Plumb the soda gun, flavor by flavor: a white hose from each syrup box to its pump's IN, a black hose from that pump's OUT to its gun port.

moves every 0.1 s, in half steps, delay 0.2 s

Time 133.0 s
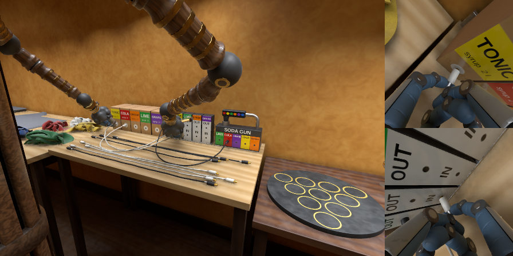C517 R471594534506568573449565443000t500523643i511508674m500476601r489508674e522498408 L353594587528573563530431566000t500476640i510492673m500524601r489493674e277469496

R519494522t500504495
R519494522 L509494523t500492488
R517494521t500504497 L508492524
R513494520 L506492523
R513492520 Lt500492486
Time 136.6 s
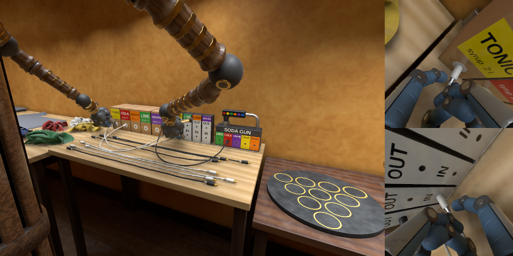C517 R471595532506568573449565444000t500522648i520501675m500476602r479501675e523500406 L352595586528572563530431566000t500477645i517500678m500525602r482500679e274471494

Ri496499501r505499501 Lt500496496
Rt500505493i498499502r502500502
Rt500505494r500500502 Lt500495493
Lt500495492
Rt500505495 Lt500495493
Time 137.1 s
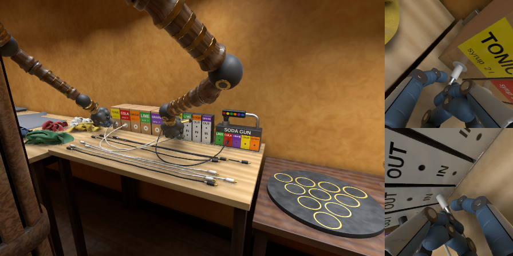C517 R471595532506568573449565444000t500522646i518500678m500475602r483500678e523500406 L352595586528572563530431566000t500478646i517500678m500524602r482500679e274471494

Rt500505496
R501494496 L501494496
R496476488t500505492 L495472485t500495495
R491454477m500499509 L490448475t500495495
R487436465 L485428461t500495496
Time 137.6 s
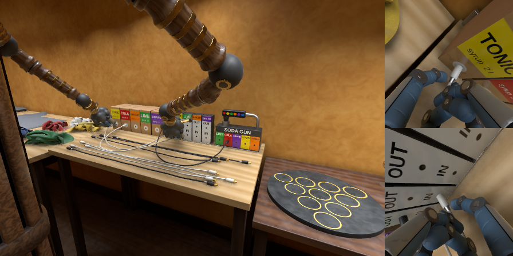C517 R470593531506568573449565444000t500522647i518500679m500476602r483500679e524499405 L351593585528572563530431566000t500478646i517500678m500525602r482500679e273469493

R485426457 L481418449t500495495
R484422449t500505495 L478414442t500495492
R487424444500502500500 L481418442500498500500
R498440444494510498500t500505496 L491440448496484499500
R510458449488522497500 L500464457491470499500
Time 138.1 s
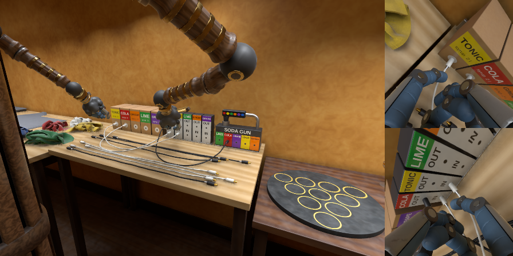C517 R466574519507567574449565445000t500522646i518500679m500475601r483500679e532491399 L346572572527572564529431566000t500478645i517500678m500525602r482500679e260451488

R519474457482534495500t500505495 L510482463490460501500t500495494
R524486463478540493500t500505492 L513492470487452501500t500495495
R527492463477542492500t500505491 L514498468486450503500t500495495
R532496459478542490500t500505492 L515500467486450503500t500495496
R535498458478542490500 L515500467489450502500t500495495
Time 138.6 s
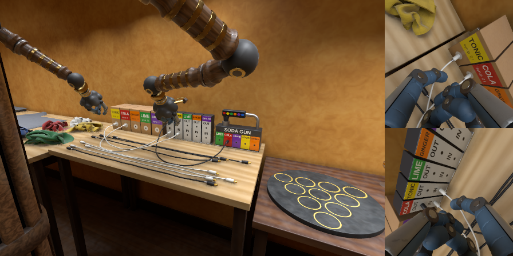C517 R472568507529577556436559452000t500522646i517500679m500476602r483500679e531491403 L346567562504579562502438579000t500478647i517500678m500525602r482500679e264449492

R536500459478542490500 L515502467493450503500t500495492
R537504458478542490500t500505495 L515508467499450504500
R540508454481544490500t500505496 L514512468503448507500t500495492
R548512445490546489500 L515514469507448507500
R556518436499546487500t500505495 L516514472509450508500t500495494
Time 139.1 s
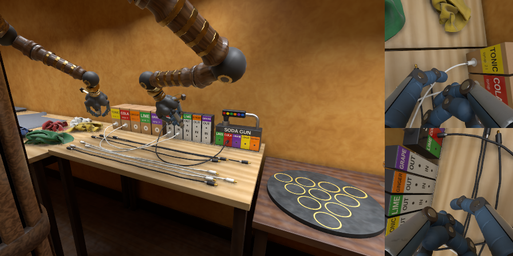C517 R482568495551582525425557467000t500522647i517500679m500475602r483500679e524496408 L348569553475581553467441574000t500478645i517500678m500525602r482500679e276462498

R560522434500546486500t500505492 L514516471507450507500t500495495
R557528435501546484500t500505491 L513518473507448507500t500495495
R551538440501544484500t500505492 L510522478509448508500t500495496
R549546446502538482500e486516496 L510526481509452508500t500495495
R542554454499526480500e490504508 L510544473510464514500t500495492
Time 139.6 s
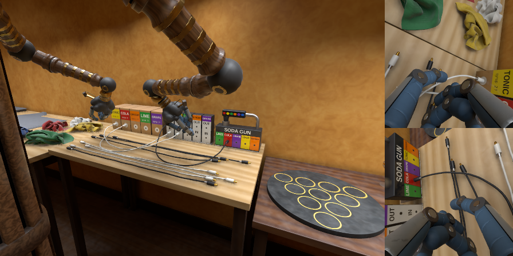C517 R498575478566575501425566500000t500522645i517500679m500475602r483500679e521505401 L351574547448575541441434547000t500478647i517500678m500524602r482500679e293479500

R536558459498514477500t500505495e486508510 L511564469511474519500
R530566462497510479500t500505495e476522508 L511580469512482522500t500495492
R526562467499508480500t500505496 L509578475512486522500
R513540480499504487500t500505495 L505546484507492514500t500495494
R503512492t500505492 L502514494t500495495
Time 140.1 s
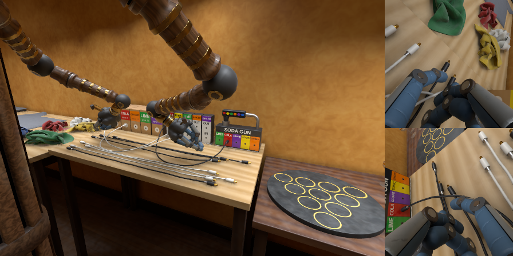C517 R508591467579561488440580510000t500522647i517500679m500476602r483500679e516509402 L352591540428561532444421525000t500478645i517500678m500525602r482500679e314497498

Lt500495495
Lt500495496
Lt500495495
Lt500495492
Rt500505495
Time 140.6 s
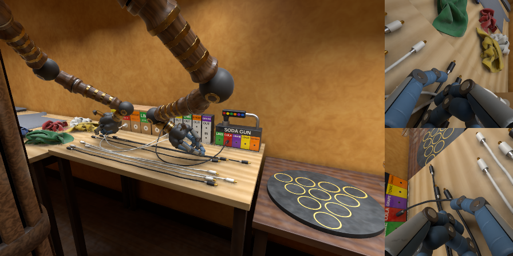C517 R508593466580559488442581510000t500522645i517500679m500475602r483500679e515510402 L352593539426559532446420524000t500478648i517500678m500524602r482500679e316498497

R498498499 L499498497t500495492
R498498499t500505496
Rt500505495 Lt500495494
Rt500505492 Lt500495495
Lt500495495
R522494495502500508500 L485502505501500496500t500495495
R563482488502500523500 L459510519496500488500t500495495
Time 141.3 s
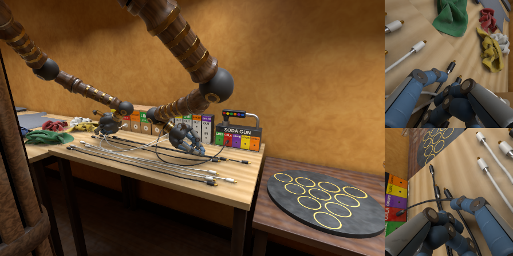C517 R508593466580559488442581510000t500522646i517500679m500476602r483500679e515510402 L352593539426559532445420524000t500478646i517500678m500525602r482500679e316498497

R585480484502502525500 L441514528492500483500t500495492
R580492483502502516500t500505495 L441516528493500481500
R558512488500500507500t500505496 L456518519494500487500
R535528494 L477518509497500493500
R515538495t500505495 L493516500499498497500t500495494
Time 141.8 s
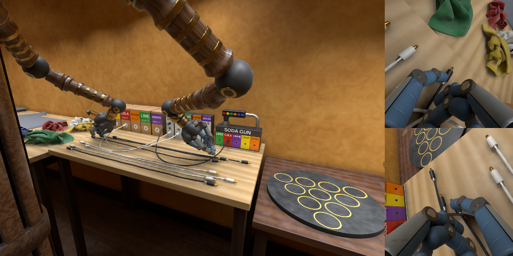C517 R524591464570570488431571511000t500522646i517500679m500475602r483500679e528503390 L341597545434569529436428527000t500478645i517500678m500525602r482500679e302495495

R501542498t500505492 L497512493500494500500t500495495
R490532501 L498506489500490500500t500495495
R478516500t500505492 L494502484500486500500t500495496
R477504499 L493500486500488500500t500495495
Rt500505494 Lt500495492r501498500
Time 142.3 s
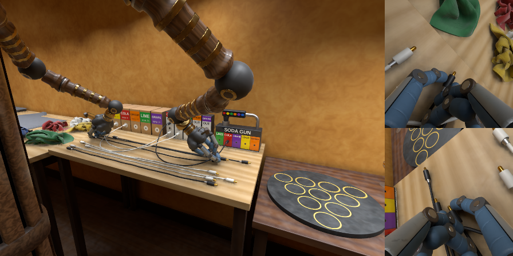C517 R526601464570571488430571511000t500522646i517500679m500475602r483500679e525506390 L339600544433571524434429524000t500478647i517500678m500525602r482501679e302498493

Lr501497499
Rt500505495 Lt500495492r502496499
Rt500505496
Rt500505495 Lt500495494r501496499
Rt500505492 Lt500495495r501496500
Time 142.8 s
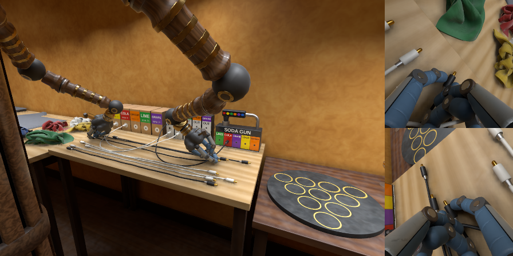C517 R524601464570571488430571511000t500522646i517500679m500475602r482500679e524507391 L338601543432570522433429521000t500478645i517500678m500525602r483500679e302498493

Lt500495495
Lt500495495r500500501
L499498497t500495495r499503501
Lt500495492r499506500
Rt500505495 Lr499504500
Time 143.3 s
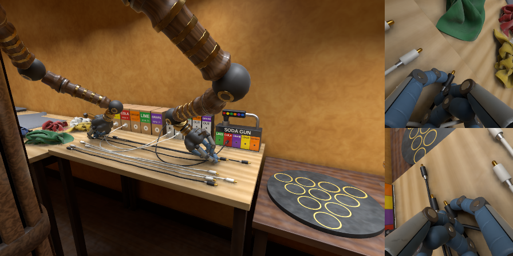C517 R524601464570571488430571511000t500522645i517500679m500475602r483500679e524507391 L338601543432571522433429522000t500478647i517500678m500524603r483497679e302499493

Rt500505496 Lr500501500
R498500499501500498500 L498500499502500501500
R498508499501504491500 L496506499503502507500t500495494r500498500
R498514499498506484500t500505492 L493510500504504512500t500495495
R497514501496504481500 L496512499507504519500t500495495
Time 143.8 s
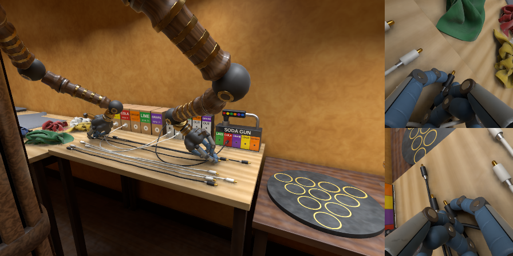C517 R524601464571570488431572511000t500522647i517500679m500476602r483500679e523508392 L338601543432570522434428521000t500478645i517500678m500525602r482501679e303499493

R497514501496500481500 L501512498507502519500t500495496
L502508497504500512500i501500501
R499512497r498501501 L501508498t500494492m500501509
Rt500506495m500500510r499501501
Ri499501499
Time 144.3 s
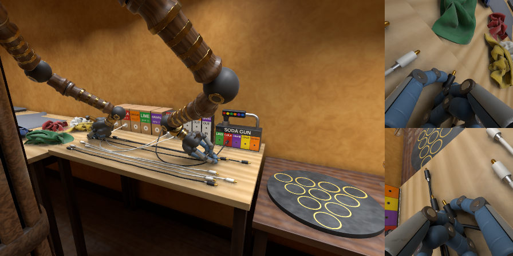C517 R524602464578560486441580511000t500522644i518500679m500475602r483500679e518510397 L337602543424560526443420519000t500478646i518500679m500525603r482500679e310501494

Rt500505496r499501500 Lt500494494i499500500
Li499500499
Rt500506493i498501499 Lt500494495i498500499
Rt500506492 Lt500495496i499500499m500500510
Lt500495497
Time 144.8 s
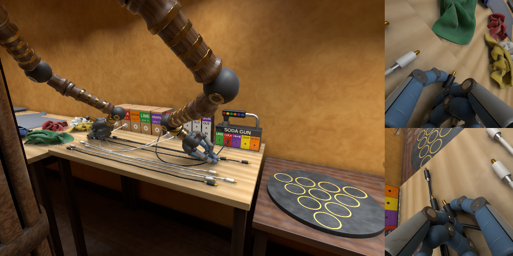C517 R524602464578561486440579511000t500521645i517500679m500475603r483500678e518510397 L337602543424560526443420519000t500478644i517500679m500525602r482500679e310501494

Rt500506493i498500499 Lt500495496
Rt500506494r499500501 Lt500494492
Rt500506495i498499500r498501502 Li495500500r503500500
Rt500506496r497501502 Li481500488r519500489
Rt500506496 Li481500488
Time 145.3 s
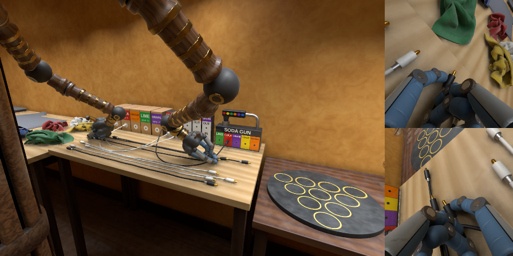C517 R524602464578561486440580511000t500521644i517500679m500474602r483500678e518510397 L337602543425560526443420519000t500479644i517500679m500525603r482500679e310501494

Rt500506497i499500500r499501500 Lt500494494i482500489r519500489
Rt500506496 Lt500494495
Rt500506492i500501499r500500499 Lt500494496
Lt500495497
Ri500501498 Lt500495497
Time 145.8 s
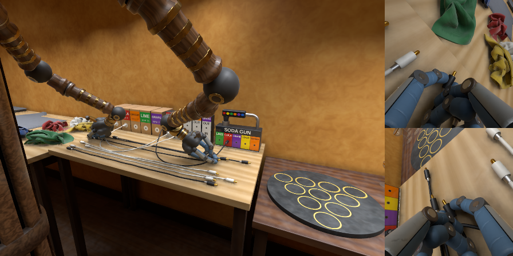C517 R523602464578561486440579511000t500521646i517500679m500475603r483500679e518510397 L337602543424560526443420519000t500478644i514500678m500526602r484500679e310501494

Rr499501501
Rt500506494r498501502
Rt500506495i500500501r497502502
Rt500506496r497502503
Rt500506497r499501501
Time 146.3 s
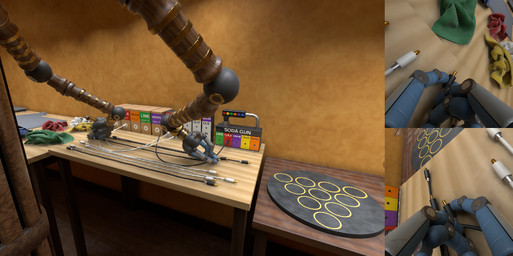C517 R524602464578561486440580511000t500521644i518501678m500474603r483500679e518510397 L337602543425560526443420519000t500479645i514500678m500525603r484500679e310501494

hold
Ri488499496r515500494
Rt500506493i481499489r519500489
Rt500506492i481499489r519501489
Ri481499488r519501488
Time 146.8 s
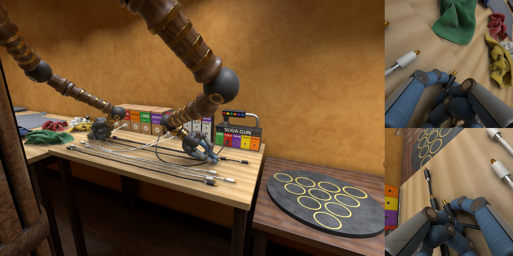C517 R523602464578561486440579511000t500521645i516500679m500475603r485499680e518510397 L337602543425560526443420519000t500478644i514501678m500525602r484500679e310501494

Rr519501489
Rt500506494
Rt500506495
Rt500506496
hold
hold
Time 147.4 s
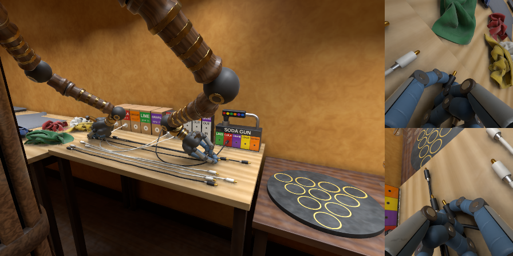C517 R524602464578561486440579511000t500521644i515500678m500474603r485499679e518510397 L337602543425560526443420519000t500478644i514501678m500525603r484500679e310501494

hold
hold
R498498499 L502494497
R495480497 L503478495
R492462487 L498460484e488480511
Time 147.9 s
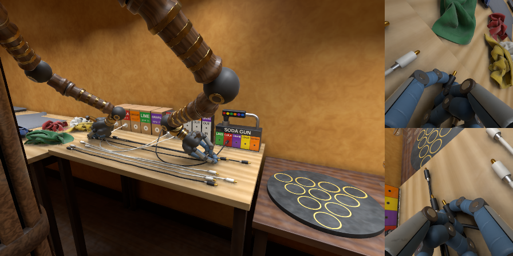C517 R523602464578561486440579511000t500521646i515500678m500475603r485499679e519510397 L337602543425560526443420519000t500478645i514501678m500525603r484500679e310501494

R487448472499502497500 L490448472
R480450454501512503500e515492481 L482452457499504497500
R471460438503522507500e520480492 L477460447497508493500
R468464429502526508500e537446520 L471464438497508491500
R460464414501526510500e547424531 L464464424497508491500
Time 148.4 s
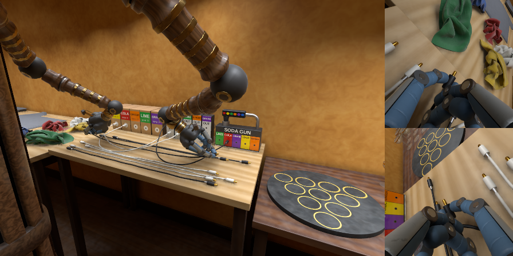C517 R519591455575563480439578517000t500521647i514502678m500476603r485498679e524506392 L335591535427562529442422522000t500478647i514500678m500525603r485500679e298495494

R457462402500524507500e546424521 L458464408496508492500
R454462391499516504500e537436512 L453464397
R458458400498506503500e530438517 L457460402497502501500
R473436446498494506500e528410542 L481436442497508498500
R491412499500486507500e528392549 L509412487496514495500
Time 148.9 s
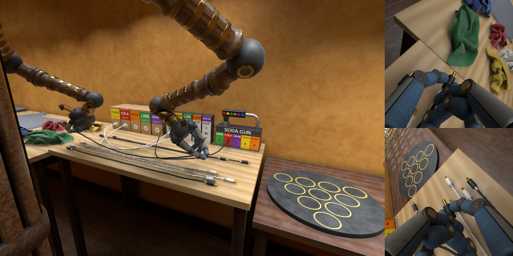C517 R507580429568567472439574527000t500522647i514501678m500476603r485499679e536487397 L324581511433567532439426528000t500479647i514500678m500524603r485499679e277489486

R514402540499480509500e530392531 L539402521494520494500
R531412559501474510500e530390517 L565408533494526494500
R538440549500468507500e521396516 L595434519495536497500
R538466530498462503500 L619462501497544501500
R539484521499460502500 L630484487499544502500
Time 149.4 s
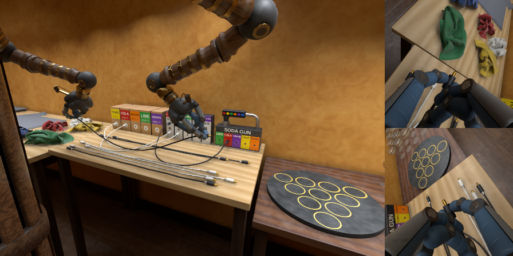C517 R511559438568572488429569513000t500522647i514501678m500476603r485499679e544458404 L337558514446572543443431545000t500478647i514500678m500525603r485500679e277476493

R543490519501460503500 L631492483500542500500
R544492517501460503500 L630496480498542499500
R546494518501460503500 L627498481498542499500
R546496518499460502500 L626498482499542497500
R546496518499462502500e530486414 L626496482498544496500
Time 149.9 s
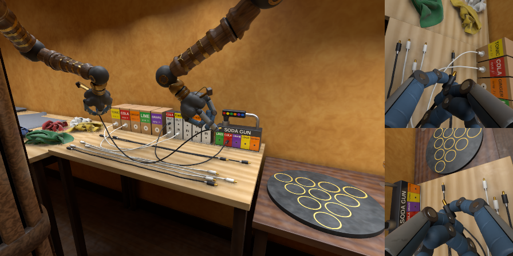C517 R523556445567573513428568485000t500522647i514501678m500475603r485499679e548440399 L374556511466573560466431564000t500478647i514500678m500524603r485500679e305476506

R546496518501462503500e538510379 L626496482497544498500
R548498515502462504500e530506381 L629496482498544499500
R547500516502460501500 L628496483498542499500
R543502519502460501500 L626496487498542496500
R538504522501460503500 L625496488498544496500
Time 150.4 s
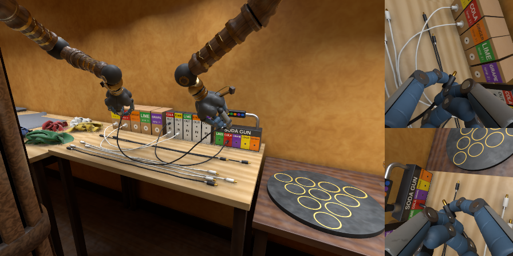C517 R535556451557575534437567459000t500522647i514501678m500476603r485499679e555435376 L410555507492574567494433574000t500478647i514500678m500525603r485500679e331472512

R538508522501460503500 L624500490497544498500
R539512521501458503500e511550366 L623506499497546498500
R543522526501460503500e507596340 L618516510498544496500
R558544543503466502500e499592411 L600530523499530497500
R565570562503474502500e497564505 L579542540499514497500
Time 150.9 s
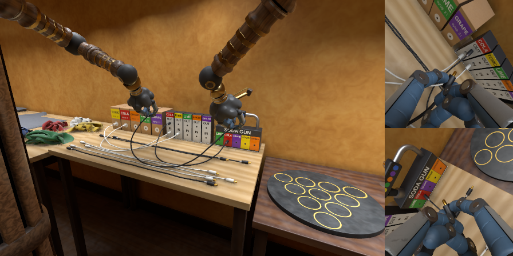C517 R546560458539576552455565438000t500522647i514501678m500475603r485499679e557437353 L445558506519575563524434571000t500478647i514500678m500525603r485500679e350466513

R551594572502480501500e495570547 L559556556498508496500
R539604571502482501500 L548562565498506496500
R532598569502484501500 L542558563499506497500
R530584563502488501500 L538548558e527512489
R525556550500492500500 L528532552e523508491
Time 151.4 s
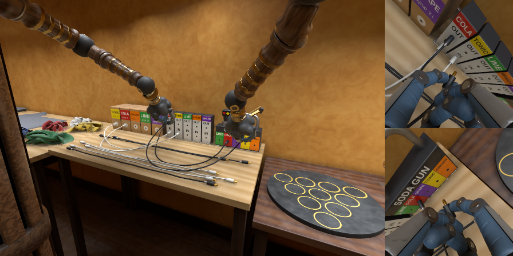C517 R560584477527576559468565431000t500522647i514501678m500476603r485499679e555456362 L464572519525575561530434569000t500479647i514500678m500524603r485500679e360471509

R519532541 L518520545
R514518540 L514514545
R511512538 L511512541
R506504523 L505506525
hold
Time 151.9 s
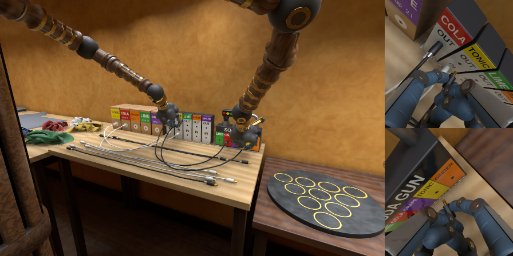C517 R565595489525576560471565430000t500522647i514501678m500475603r485499679e552463375 L471579531525575561530434569000t500478647i514500678m500525603r485500679e365473507

R499496497501502498500
hold
hold
hold
hold
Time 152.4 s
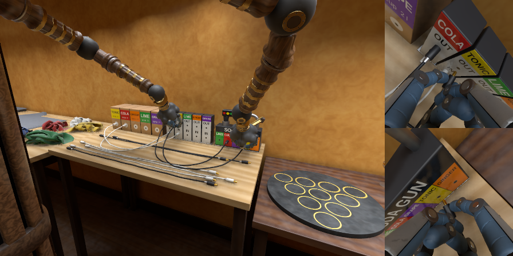C517 R566595490526576560470565430000t500522647i514501678m500476603r485499679e552464376 L471579532526575561529434569000t500479647i514500678m500524603r485500679e365473507

R494498501 L494500501
hold
L496498499
hold
hold
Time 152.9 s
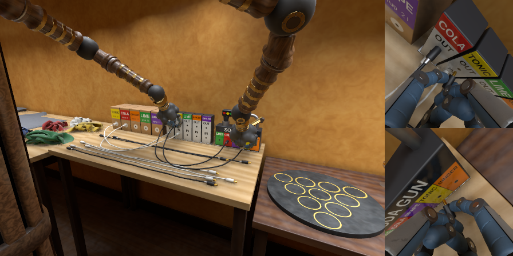C517 R566595490526576560470565430000t500521647i514501678m500476604r485499679e551464376 L471579533526575561529434569000t500478647i514500678m500525603r485500679e364473507

R502496508496486502500 L501496506496506502500
R505494515495476504500 L504492512492512504500
R507492514496482502500 L503492514
R503496509 L503496507
R504496508 L501496506498500499500
R502494508 L501496506
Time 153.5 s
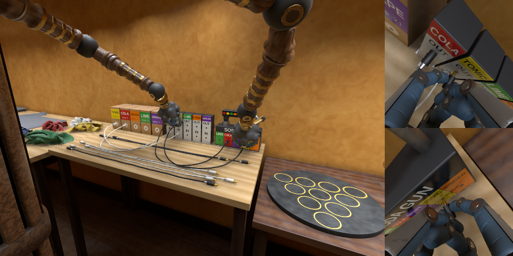C517 R567595493517578561478563426000t500522647i514501678m500475603r485499679e551459382 L472579535527578557535437570000t500479647i514500678m500524603r485500679e364470508

hold
L499498504
hold
hold
R503496507 L500498507
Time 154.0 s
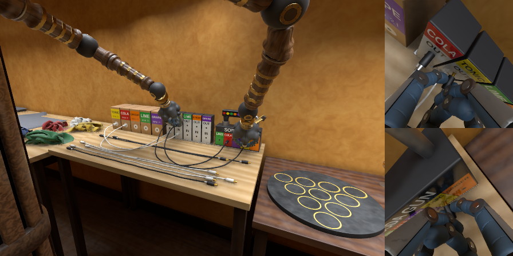C517 R567594494517578561478563426000t500521647i514503678m500476604r485500679e551459383 L473578536527578556534438570000t500478647i514499678m500525603r485498679e364470508

R506494513 L502496511
R506494513 L503494514
R504494512 L500494514
R501494510
L499496509
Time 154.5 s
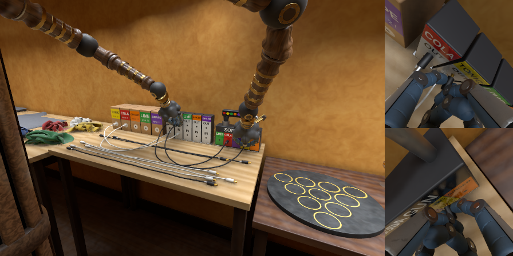C517 R568594495517578560478563425000t500522647i514504677m500475603r485502679e551458385 L473578537527578556534438570000t500478647i514497678m500524603r485496679e364470508

R500494507 L499494509
hold
R499498502 L496500502
R498502496 L495502497
R498502496 L495502497
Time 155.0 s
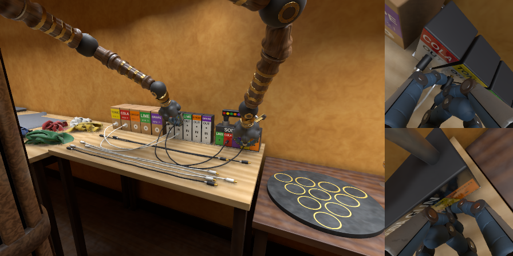C517 R568593495517578560478563425000t500522647i514506677m500476604r485504679e551458386 L473577537527578556535438570000t500479647i514496678m500525603r485495679e364470509

hold
R497496501
hold
Lt500494492i505500500m500501508r497500500
Lt500495493i509500500r494500500
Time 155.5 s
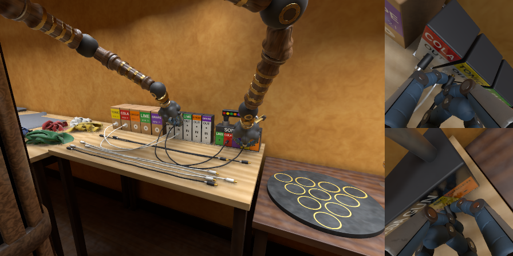C517 R568594495517578560478563425000t500522647i514503678m500475603r485501679e551459385 L473578537527578556534438570000t500478647i514498678m500525603r485498679e364470509

Lt500495494i509500500r493500500
Lt500495495i508500500r494500500
Li501501501r499501500
Lt500494491i498501501r502502500
hold
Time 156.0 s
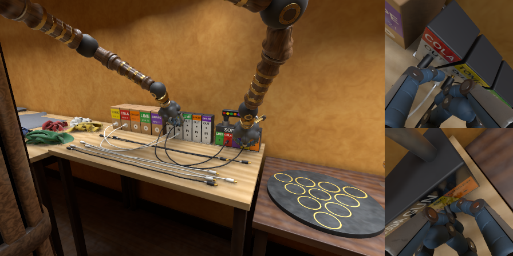C517 R568594495517578561478563425000t500522647i514503678m500476604r485501679e551459384 L473578537527578556534437570000t500479648i523498678m500524604r478498679e364470509

Li497501500
Li498501500
hold
Lt500495494
hold
Lt500495495
Lt500495495
Lt500495495
hold
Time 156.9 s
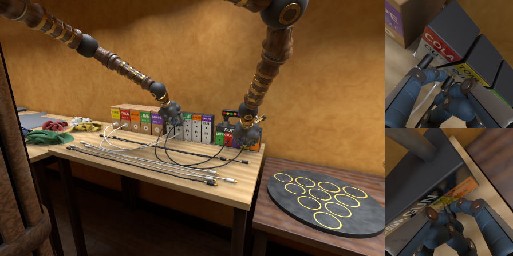C517 R568594495517578561478563425000t500522647i514503678m500476604r485501679e551459384 L473578537527578556534437570000t500479647i520500679m500525603r480499678e364470509

L497498498t500494491
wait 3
Lt500495494
Rt500506491i509500500m500499508r496500500
Rt500506492r493500500 Lt500495495
Ri509500500r491500500 Lt500495495
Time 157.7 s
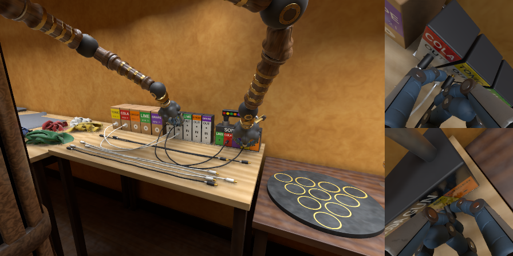C517 R568594495517578561478563425000t500522646i515503677m500476604r485501679e551459384 L473578537527578556534437570000t500478646i520500679m500525603r480499678e364470509

Rt500505494i506500501 Lt500495495
Rt500505494i500499501r499499500
Rt500505495i497498501r503499500 Lt500494491
Rt500505495
Ri497498501
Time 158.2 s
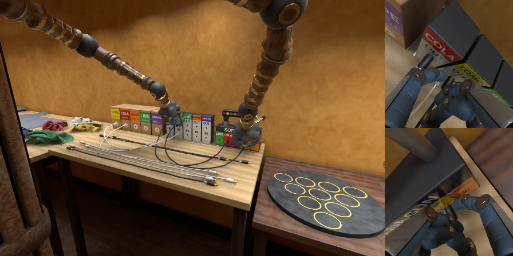C517 R568594495517578561478563426000t500522647i522502678m500475603r478500679e551459384 L473578537527578556534437570000t500479647i520500679m500524603r480499678e364470509

hold
Lt500495494
Rt500506493
Rt500506492 Lt500495495
Rt500506493 Lt500495495
hold
Rt500505495
Rt500505494 Lt500494491
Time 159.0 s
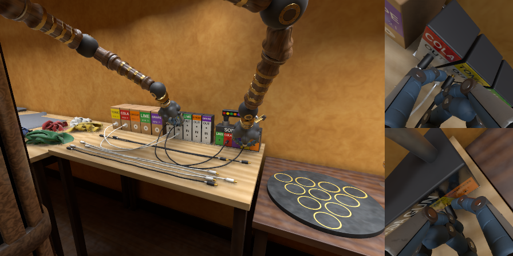C517 R568594495517578561478563426000t500522648i520500679m500475603r480500679e551459384 L473578537527578556534437570000t500479648i520500679m500525603r480499678e364470509

R498496496
Rt500506491
Rt500506491
Lt500495494
R497498498 L498498496501500498500
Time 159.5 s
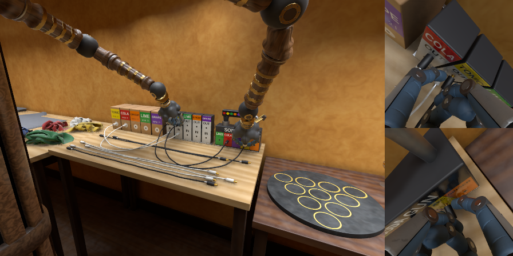C517 R568594495517578561478563426000t500522646i520500679m500476604r480500679e551459384 L473578537527578556534437570000t500478646i520500679m500525603r480499678e364470509

R492502487504508498500 L494502487505498496500t500495495
R485506476508514496500t500505494 L488508475509498497500t500495495
R480508468510518495500t500505495 L485510469510496495500
R483506472510518495500 L487508472510496495500
R489504483508510496500 L491504485t500494491
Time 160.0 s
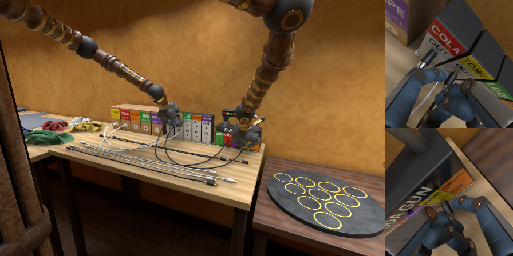C517 R566595491524574562473567431000t500522647i520500679m500475603r480500679e551466375 L471579533528574561531433567000t500479648i520500679m500524604r480499678e363473508

Rt500506494
Rt500506492 L497502501501500498500
R496498499t500506491
Lt500495494
hold
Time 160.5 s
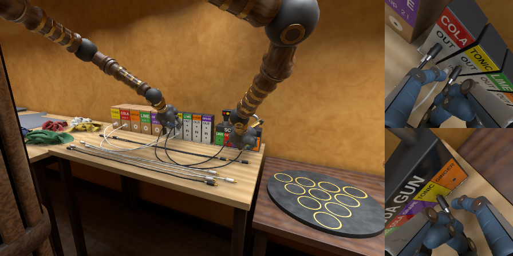C517 R565596489528572563471569434000t500522647i520500679m500476604r480500679e550471370 L470581531529572563530430565000t500478646i520500679m500525603r480499678e363476507

Rt500505494 Lt500495495
Lt500495496i495500500r505501500
Rt500505495 Li481500489r519501489
R497498501 Li481500489
Rt500505495 Lt500494491i481500488r519500488
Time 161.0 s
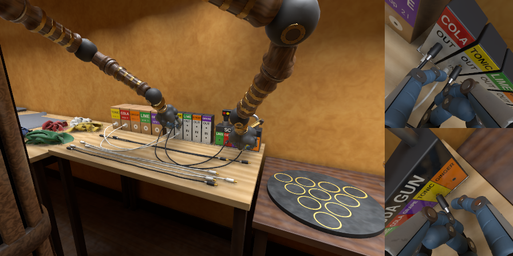C517 R565596489528572563471569434000t500522647i520500679m500475603r480500679e550471369 L470580531529572563530430565000t500479648i514500677m500524603r486500677e363476507

Li482500487r518500487
Rt500506492
Rt500506491
Lt500495494
Rt500505493
Lt500495495
